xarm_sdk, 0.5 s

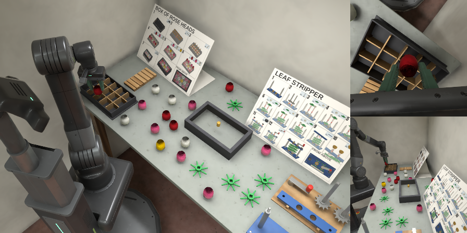R 408 110 112, 8 1 -100, -18 98 -1, 40. Base. Camera -513 -497 1151, 62 16 -77, 25 -97 0
arm.set_servo_cartesian([407.7, 110.2, 112.5, -179.4, 4.8, -169.3])
arm.set_gripper_position(310)
base.move(0.0, 0.0, 0.0)

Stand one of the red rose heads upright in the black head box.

arm.set_servo_cartesian([461.5, 197.6, 105.4, -180.0, 5.2, -165.5])
arm.set_gripper_position(272)
